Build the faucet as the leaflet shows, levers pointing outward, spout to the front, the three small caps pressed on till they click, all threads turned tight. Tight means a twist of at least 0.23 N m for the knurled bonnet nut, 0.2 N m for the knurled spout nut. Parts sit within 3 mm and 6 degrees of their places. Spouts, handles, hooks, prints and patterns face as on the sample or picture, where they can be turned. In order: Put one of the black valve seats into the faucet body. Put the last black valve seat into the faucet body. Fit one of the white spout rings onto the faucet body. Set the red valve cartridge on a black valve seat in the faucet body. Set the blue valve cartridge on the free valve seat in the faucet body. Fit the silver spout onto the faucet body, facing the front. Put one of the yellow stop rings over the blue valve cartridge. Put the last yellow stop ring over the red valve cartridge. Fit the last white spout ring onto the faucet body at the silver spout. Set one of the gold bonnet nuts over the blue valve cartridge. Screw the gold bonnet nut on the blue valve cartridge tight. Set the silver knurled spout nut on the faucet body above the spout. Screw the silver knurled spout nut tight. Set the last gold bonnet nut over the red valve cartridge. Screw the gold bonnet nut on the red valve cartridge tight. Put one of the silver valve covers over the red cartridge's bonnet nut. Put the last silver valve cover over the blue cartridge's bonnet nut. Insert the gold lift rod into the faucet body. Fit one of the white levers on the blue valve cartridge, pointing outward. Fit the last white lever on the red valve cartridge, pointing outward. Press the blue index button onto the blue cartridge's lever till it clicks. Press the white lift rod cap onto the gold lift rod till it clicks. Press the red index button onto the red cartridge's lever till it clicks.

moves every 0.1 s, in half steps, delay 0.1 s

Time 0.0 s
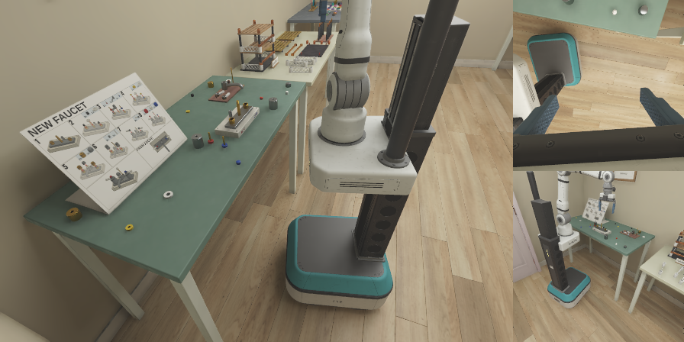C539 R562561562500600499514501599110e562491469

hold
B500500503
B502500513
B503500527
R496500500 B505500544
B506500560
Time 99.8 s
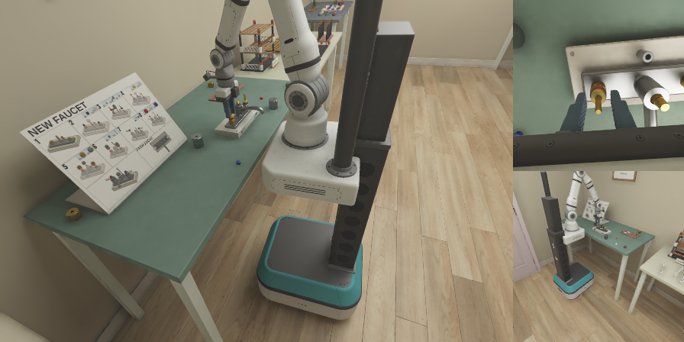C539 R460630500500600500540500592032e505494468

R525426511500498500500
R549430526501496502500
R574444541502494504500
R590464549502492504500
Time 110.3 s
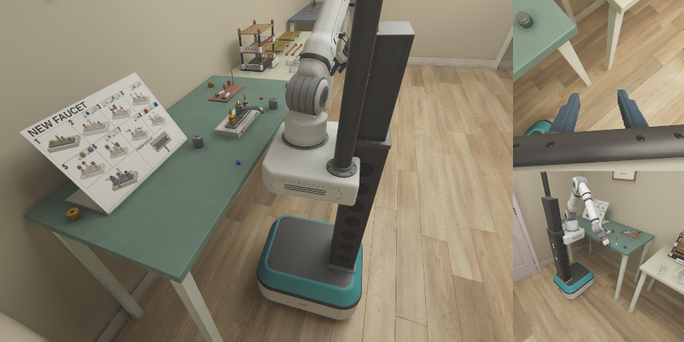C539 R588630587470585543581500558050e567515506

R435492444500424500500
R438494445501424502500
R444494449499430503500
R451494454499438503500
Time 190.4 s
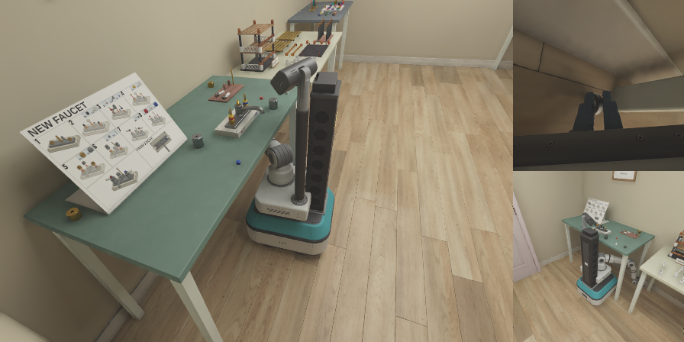C539 R440859700466557575516425564011e472737629

R500500500
hold
R502498499498500501500
R506496493491506504500
R511492486480512509500
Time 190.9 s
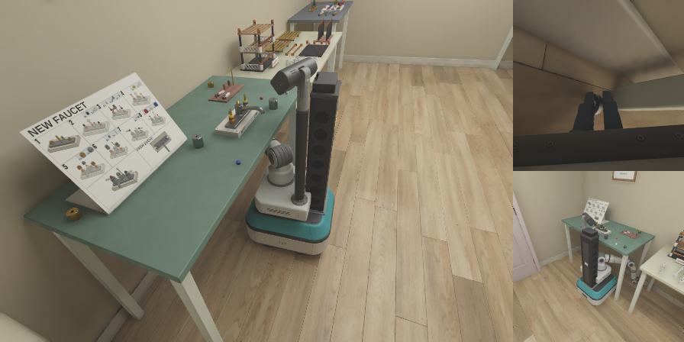C539 R440859699466557574517426565011e472736629

R515490480475518513500
R519492478473522514500
R517494479472524517500
R516494482472524517500
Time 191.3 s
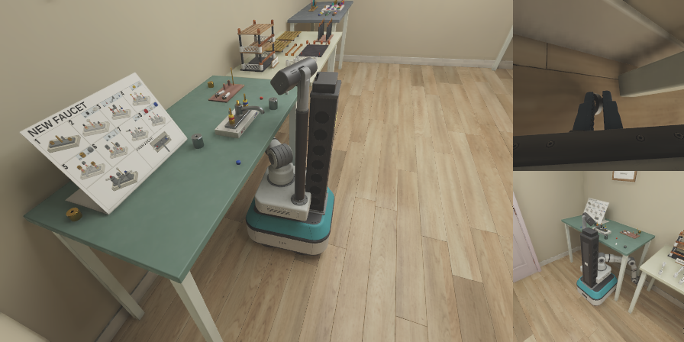C539 R443858696469565569530438572011e472729631

R518496481474526516500
R516496482476526515500
R515500480477528517500
R514500483479528516500
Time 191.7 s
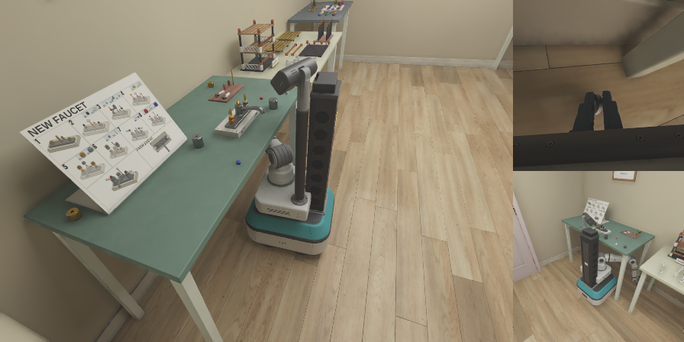C539 R446857691473575561552458574011e472723632

R516500482479530516500
R517500484479530516500
R515500484481530515500
R514502483481530515500
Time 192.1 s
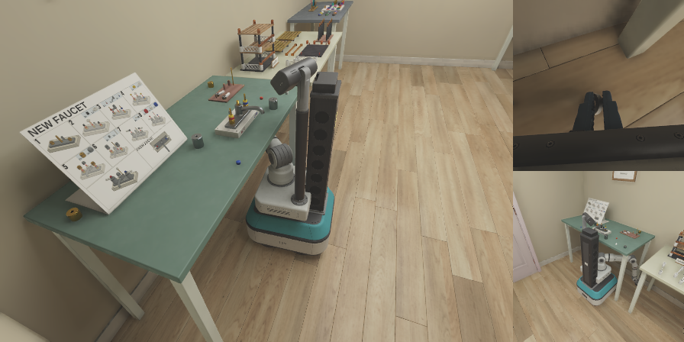C539 R450857688477581554571476566011e473719632

R514504483481532515500
R514504483482532515500
R512504483482532515500
R512504483484532514500
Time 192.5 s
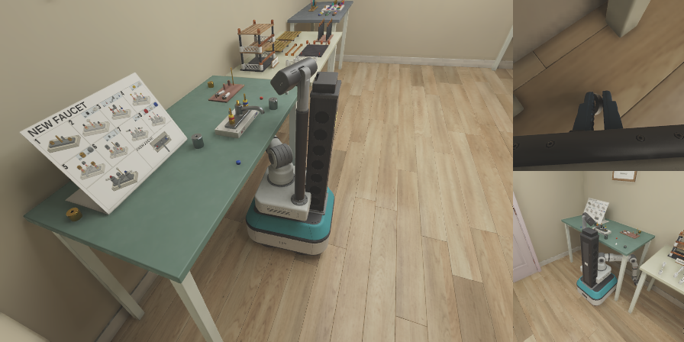C539 R452858684480585549586492550011e474717632

R515504484484534514500
R512504483485534516500
R512506483487534515500
R512508483487534515500
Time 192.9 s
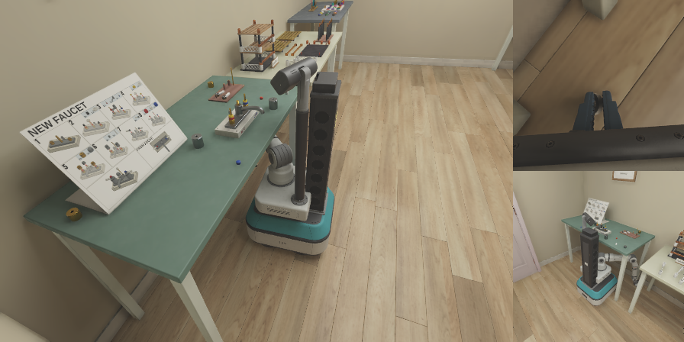C539 R455858681482588544596506528011e475716633

R512506483487534515500
R513506485489534514500
R512506483488534512500
R512508483488536512500
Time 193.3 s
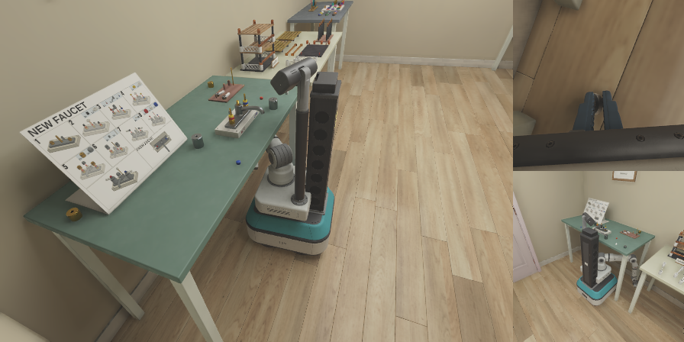C539 R458860678483590541599517503011e475716633

R511508486491534513500
R509508487492532512500
R508506490494528511500
R507506490495524509500
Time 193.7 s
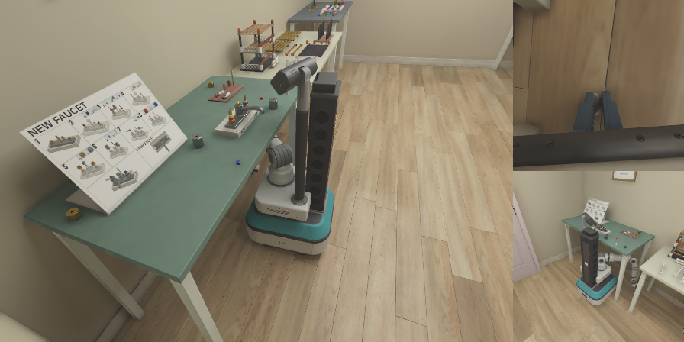C539 R460861675485591539595524481011e476716633

R507506492495518509500
R504506494496512506500
hold
R501504497500502500500
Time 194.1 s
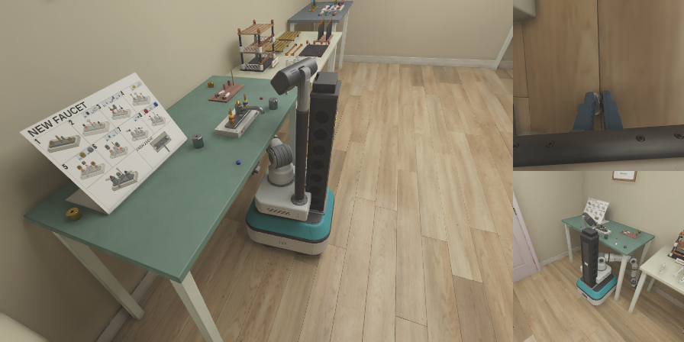C539 R461862674484591538590529467011e476716634

hold
hold
R500500500500500500500
hold
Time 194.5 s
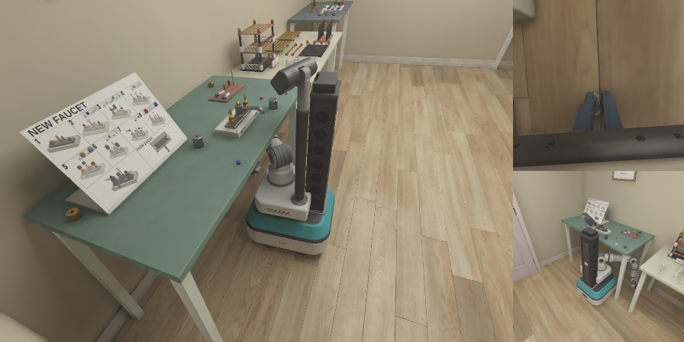C539 R461862673484591539589530466011e476717634

hold
hold
R500500500500500500507
hold
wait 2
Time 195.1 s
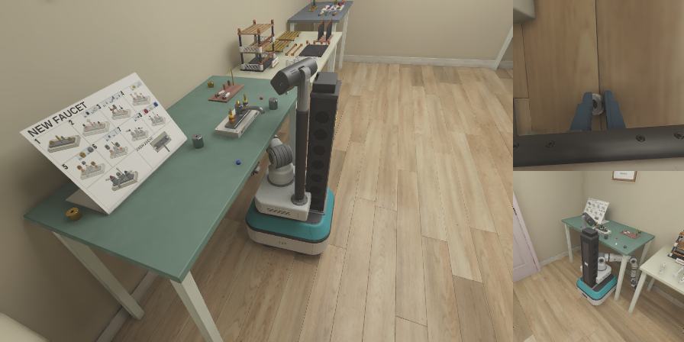C539 R461862673484591539589530466018e476717634

R500500500500500500508
hold
R500500500500500500508
hold
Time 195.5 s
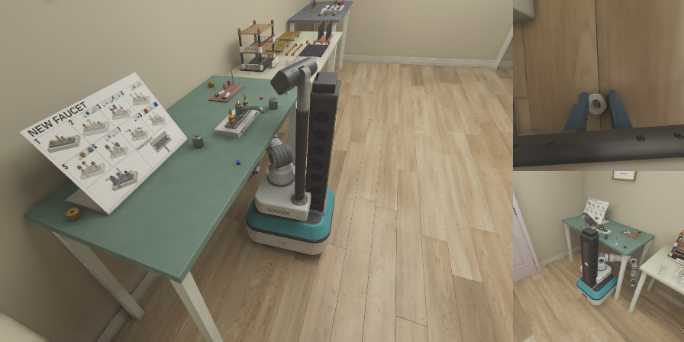C539 R461862673484591539589530466026e476717634

R500498500499500498512
R499496498491498495500
R497492497481498491500
R496490495473500488500
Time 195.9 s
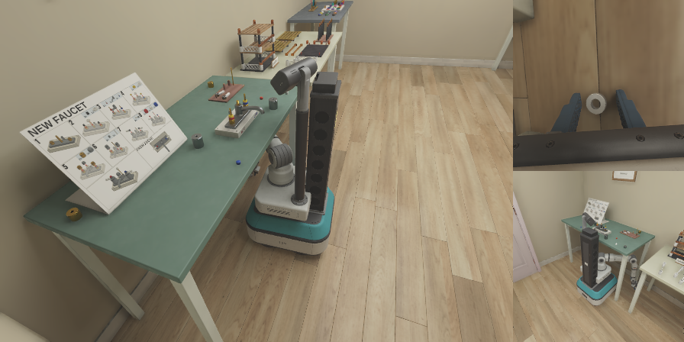C539 R461862673485592537590528465046e476716633

R494488492468500488500
R492490493468500488500
R493490494468500488500
R495494494473498488500
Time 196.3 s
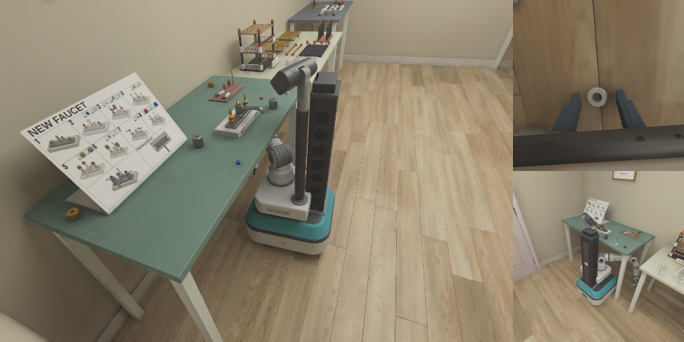C539 R460860672492598520591515462046e475714633

R495496494476498491500
R496500495484500494500
R499500498
hold
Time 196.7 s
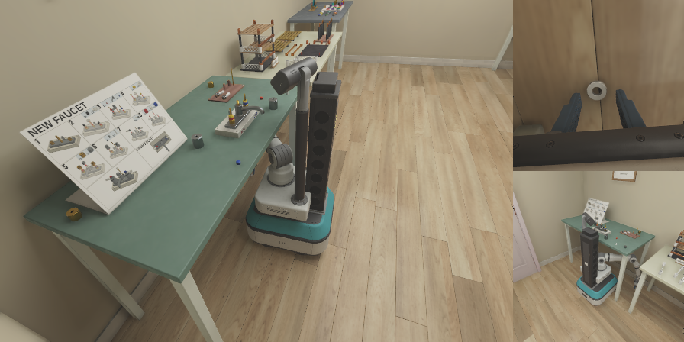C539 R459859671499600501592501461046e474716633

hold
R499514503500500500497
R497526503
R496532502
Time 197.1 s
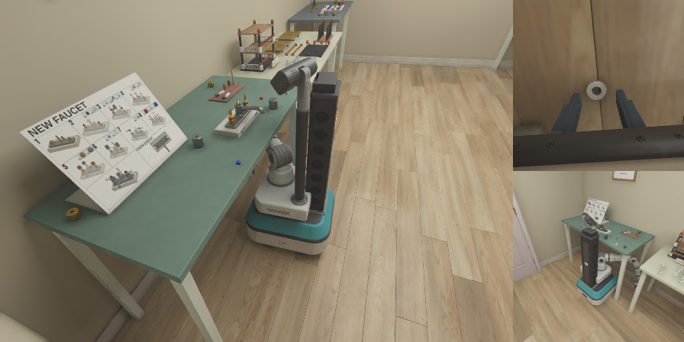C539 R459860671500600500592500461046e474717633

R498524501500500500483
R500516500
R501508502
hold
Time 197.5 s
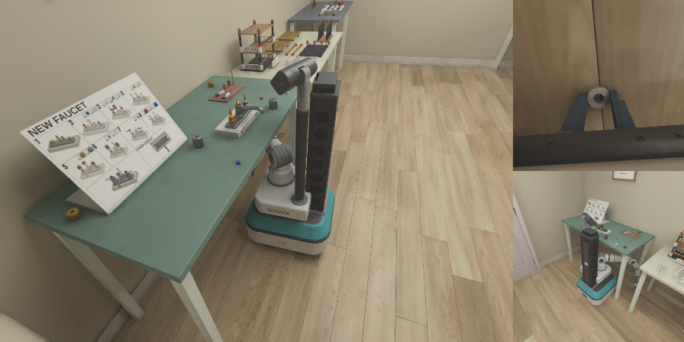C539 R458865671500600500592500461030e474722632

hold
hold
R495492509503498501500
R489478514505496502500
R478460499505490502500
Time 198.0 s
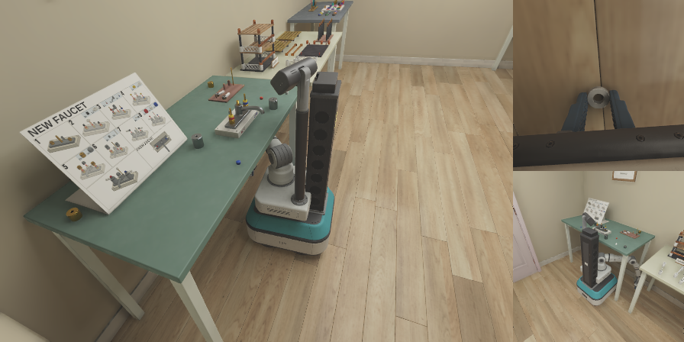C539 R458864673500600501592501461029e474722632

R469452470502482499500
R468460435497472497500
R475480406491468495500
R481496390489468496500
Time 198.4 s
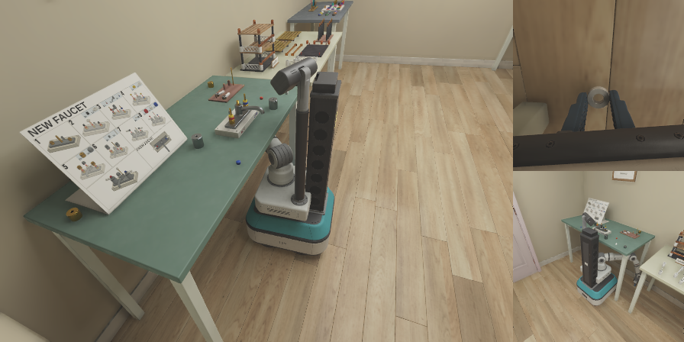C539 R452856664500600501597500475029e469712630

R486500388489468494500
R491500388487466495500
R493500387487464495500
R494500391489464494500
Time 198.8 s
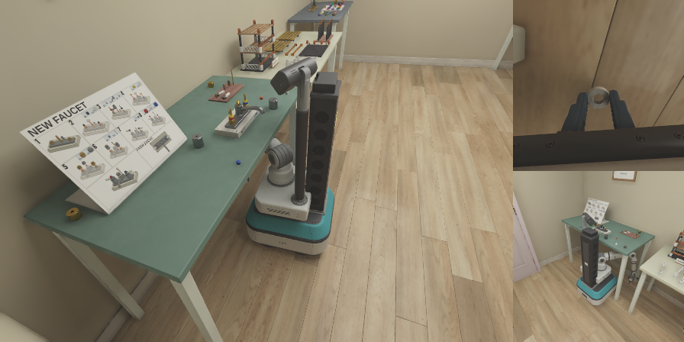C539 R449856641504600493600496499029e461707625

R494502395489464494500
R491500403489464496500
R488498411489464496500
R478498422492464497500
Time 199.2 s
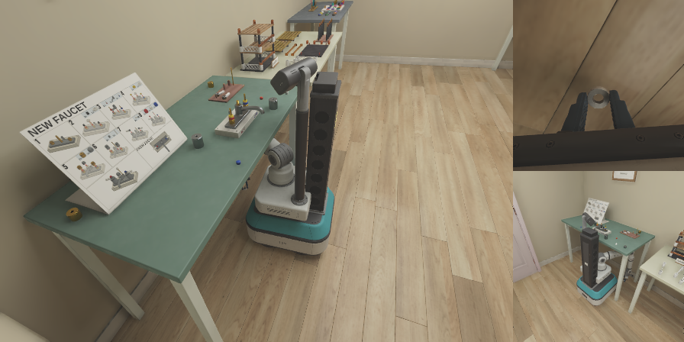C539 R448856620510599488596493525029e451705618

R469500433494464501500
R460500441496462502500
R456500445496462502500
R451498445496462502500
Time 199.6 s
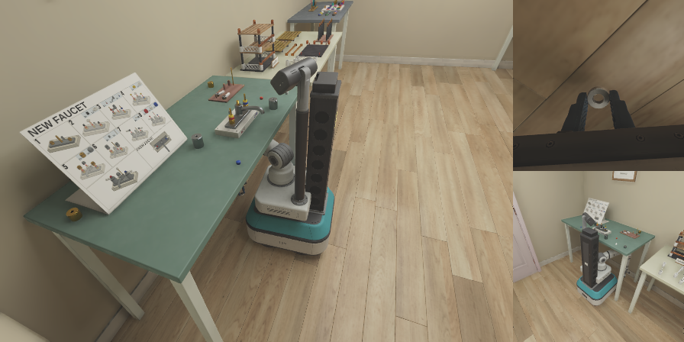C539 R442856607514598488586494550029e441704609

R451498441496464502500
R450498433499464503500
R449500426499464503500
R452500423498466501500
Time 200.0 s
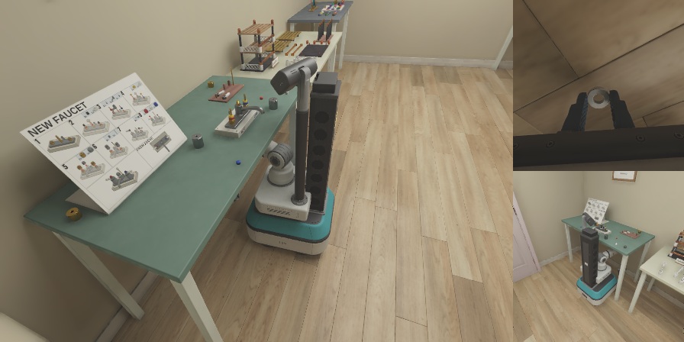C539 R433855596516598490573496569029e431704596

R458498427497472499500
R470498443498480501500
R481498463498488501500
R492500482
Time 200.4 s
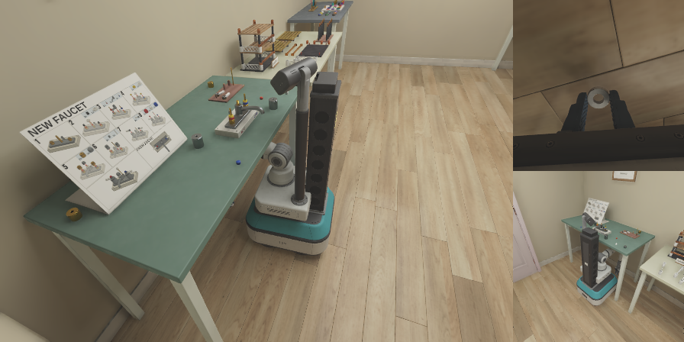C539 R424855581518598492556497583029e423704582

R497500493500498500500
hold
hold
hold
B497500500
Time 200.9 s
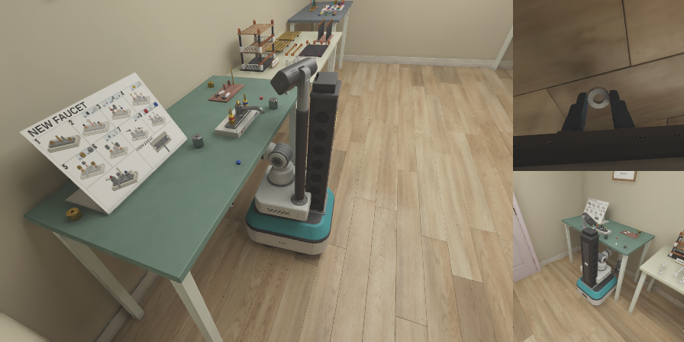C539 R423855579518598492555497584029e422704579

B491500500
B483500500
B476500500
B469500500
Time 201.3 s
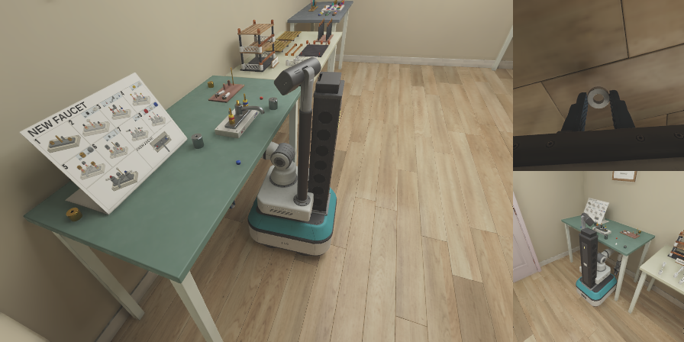C539 R428855578518598492555497584029e425704578

B463500500
B456500500
B450500500
B445500500
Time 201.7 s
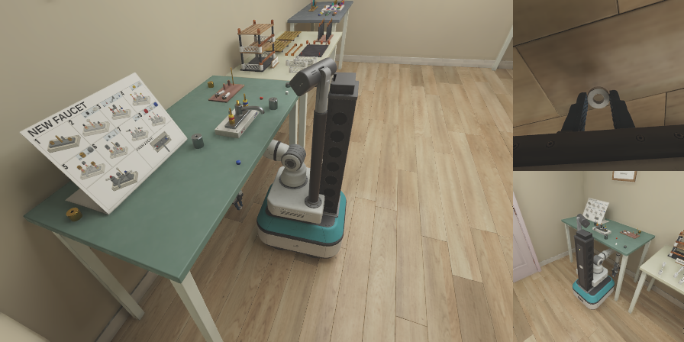C539 R441855573518598492555497584029e439704574

B440500500
B436500500
B432500499
B428500499
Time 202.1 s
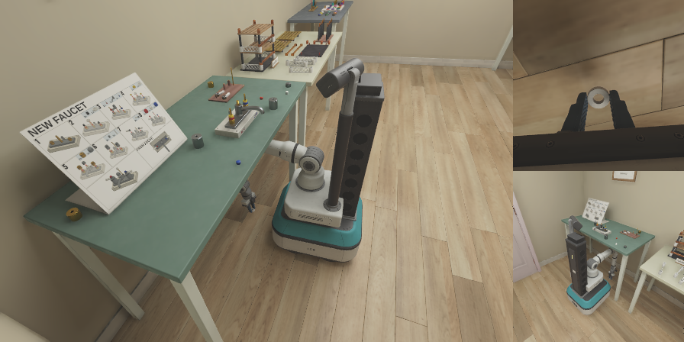C539 R467855565518598492555497584029e462704566

B426500499
B424500499
B423500499
B423500499
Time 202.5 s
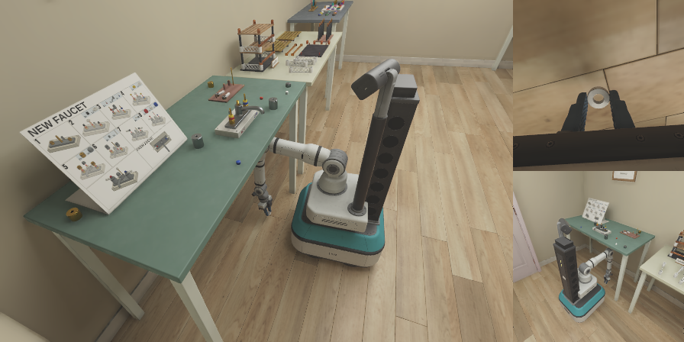C539 R492855556518598492555497584029e490704557

B423500499
B424500499
B425500499
B428501499
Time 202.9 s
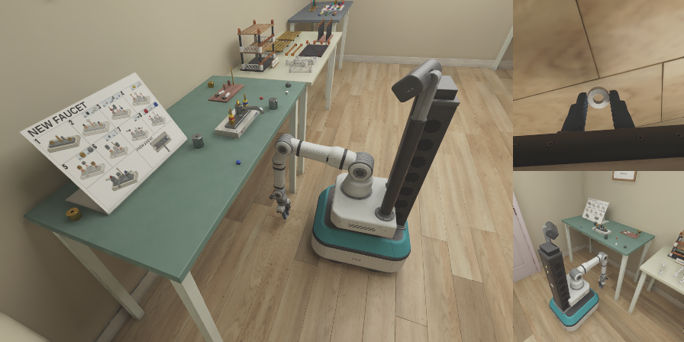C539 R526855545518598492555497584029e520704546

B431501499
B435501499
B439501499
B444501499
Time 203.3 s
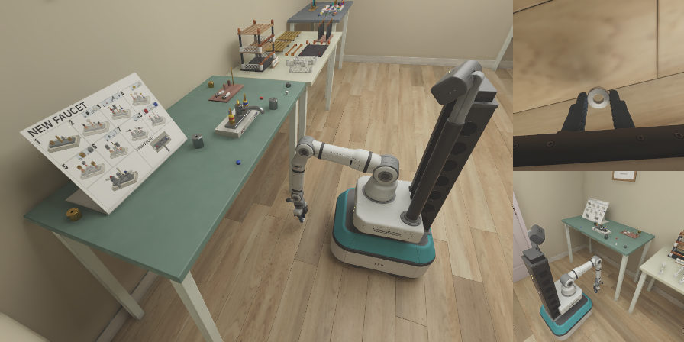C539 R552855536518598492555497584029e547704537

B449501499
B455501499
B461501500
B468500500
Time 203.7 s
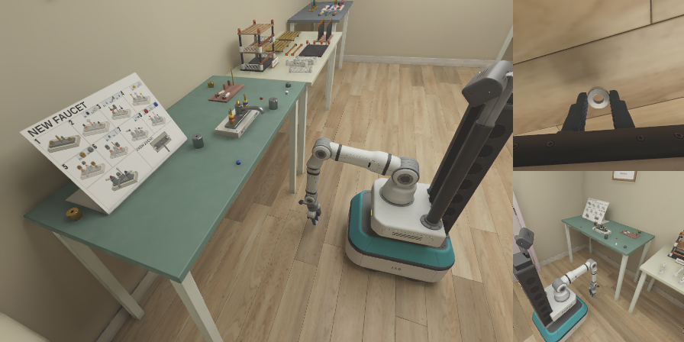C539 R571855530518598492555497583029e568704531

B474500500
B481500501
B489500501
hold
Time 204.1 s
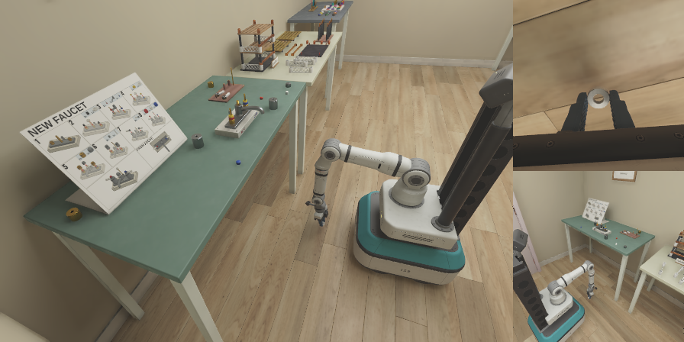C539 R581855527518598492555497583029e578704527

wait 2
B500500500
R500496500
R500488500e500490500
R500480500e500482500
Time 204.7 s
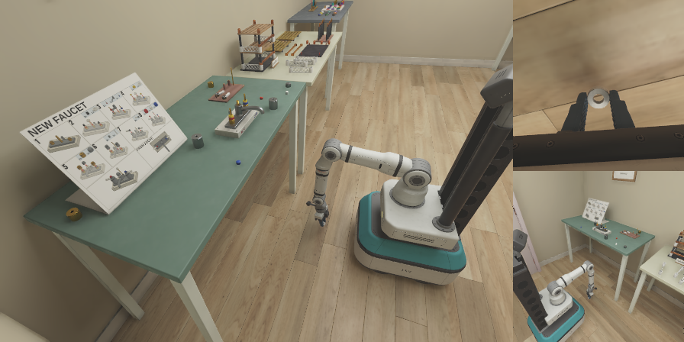C539 R581855527518598492555497583029e580704527

R500474500e500476500
R500470500e500470500
R500462500e500462500
R500456500e500456500
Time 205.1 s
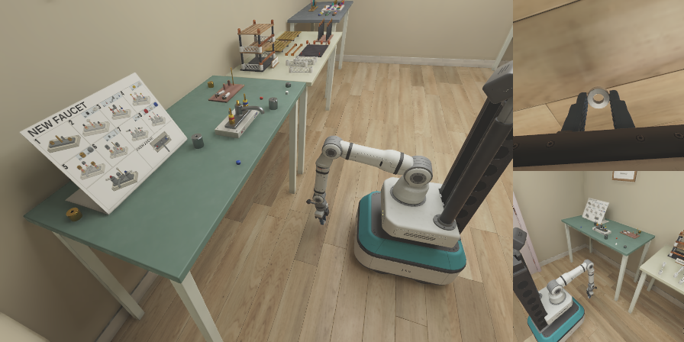C539 R581850527518598492555497583029e580699527

R500450500e500452500
R500448500e500448500
R500448500e500448500
R502452499e500452500
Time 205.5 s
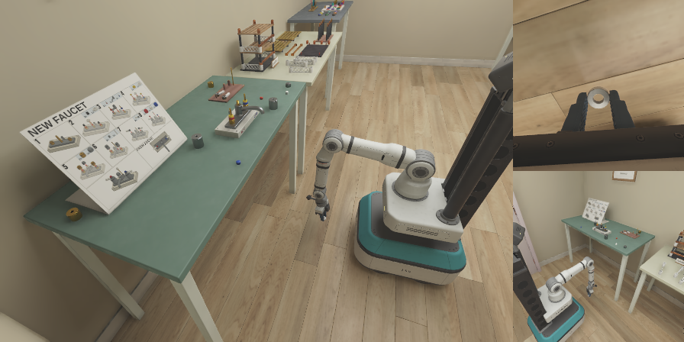C539 R581840527518598492555497583029e580689527

R502452499e500452500
R500452500e500452500
R500452500e500452500
R500454500e500454500
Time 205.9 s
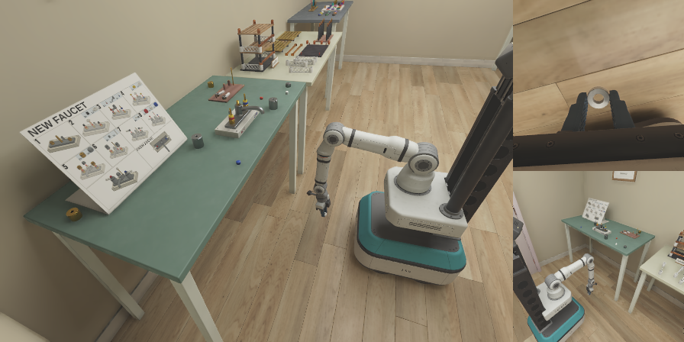C539 R581830527518598492555497583029e580679527

R500454500e500454500
R500452500e500452500
R500450500e500452500
R500454500e500454500
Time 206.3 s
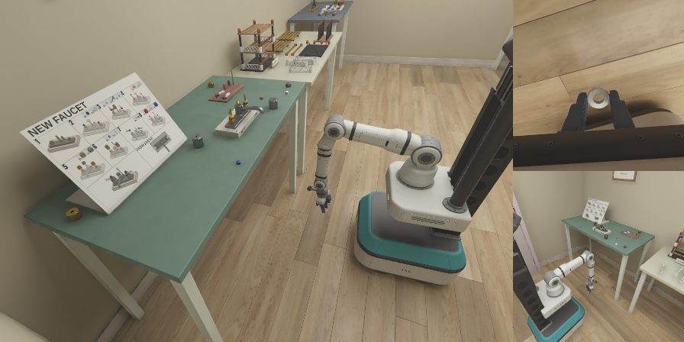C539 R581820527518598492555497583029e580669527

R500454500e500454500
R500456500e500456500
R500456500e500458500
R500458500e500460500
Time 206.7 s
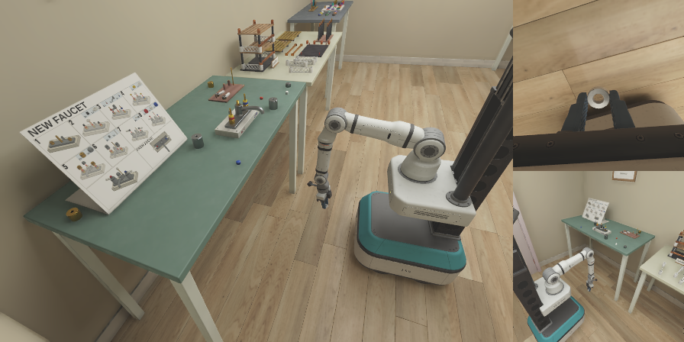C539 R581811527518598492555497583029e580659527

R500458500e500458500
R500458500e500458500
R500458500e500458500
R500458500e500458500
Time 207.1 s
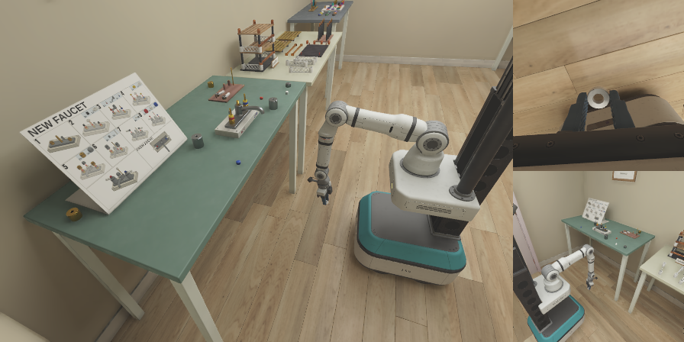C539 R581802527518598492555497583029e580651527

R500458500e500458500
R500460500e500460500
R500460500e500460500
R500460500e500460500
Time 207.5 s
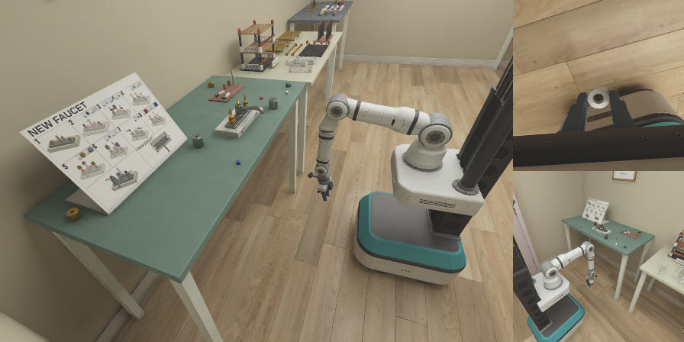C539 R581794527518598492555497583029e580642527

R500458500e500460500
R500460500e500460500
R500458500e500458500
R502456499e500458500
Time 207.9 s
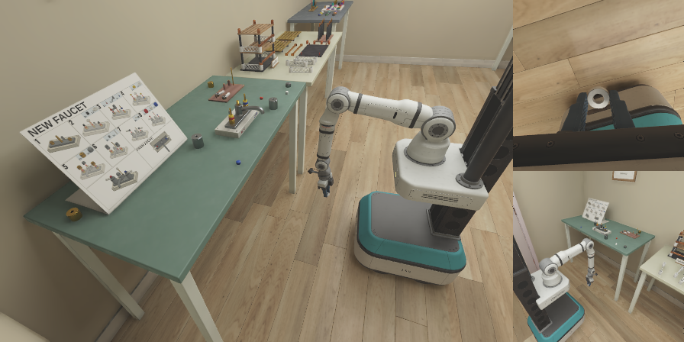C539 R581785527518598492555497583029e580634527

R500458500e500458500
R500460500e500460500
R500460500e500462500
R502460499e500460500
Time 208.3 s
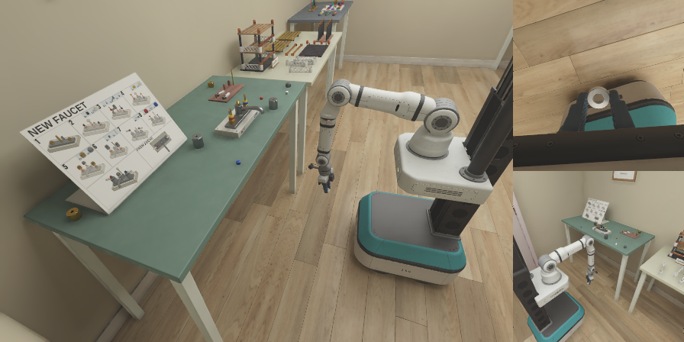C539 R581777527518598492555497583029e580626527

R500460500e500460500
R500460500e500460500
R500460500e500460500
R500460500e500460500
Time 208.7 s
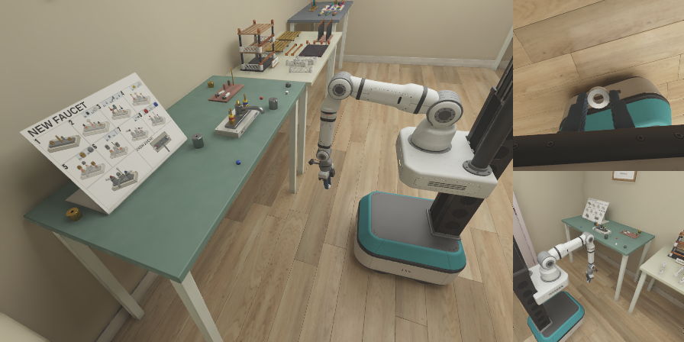C539 R581769527518598492555497583029e580617527

R500460500e500462500
R500462500e500462500
R500464500e500464500
R500470500e498470501
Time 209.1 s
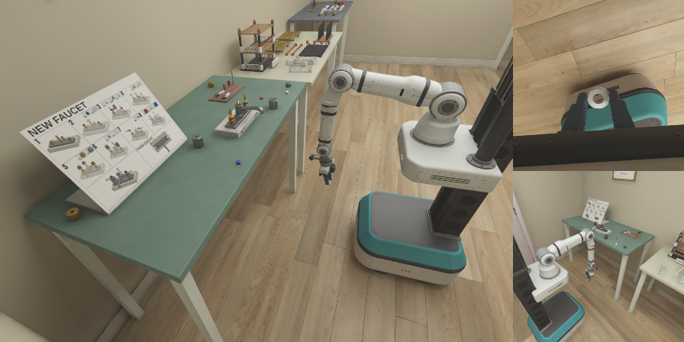C539 R581762527518598492555497583029e580609527

R500478500e498478501
R500484500
hold
hold
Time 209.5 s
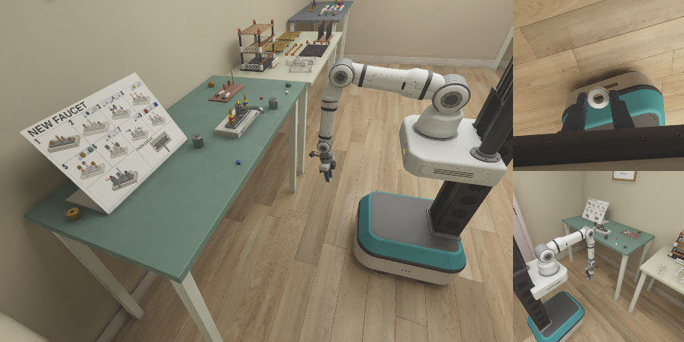C539 R581756526518598492555497583029e579605527

hold
hold
R500496500e500496500
R500488500e500488500
